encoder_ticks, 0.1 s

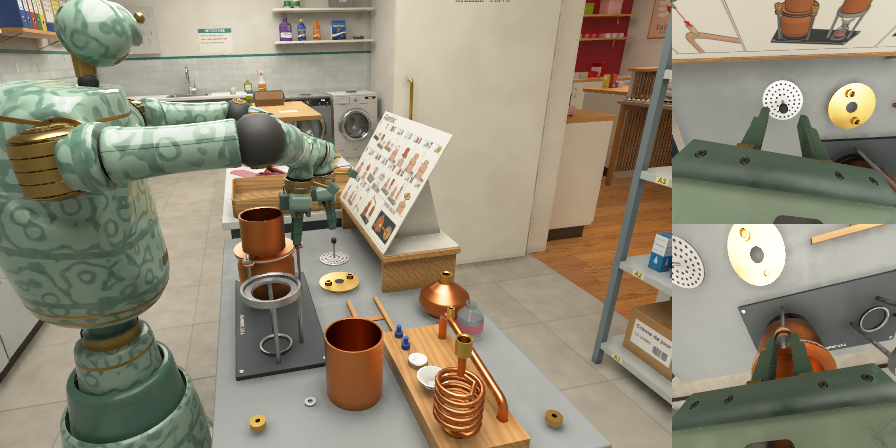R joints 102 5 -109 82 129 -88 99, 461 13 162, -10 0 -99, 0 -100 0, 19. L joints 96 31 -110 77 109 -74 53, 592 195 120, 15 -4 -99, -26 -96 0, 40. Torso joints 320. Base. Camera 355 -977 582, 19 91 -36, 98 -22 -3
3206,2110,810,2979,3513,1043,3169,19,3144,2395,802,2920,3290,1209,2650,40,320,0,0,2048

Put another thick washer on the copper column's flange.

3206,2110,809,2977,3513,1044,3172,29,3144,2395,802,2920,3290,1209,2650,40,320,0,0,2048
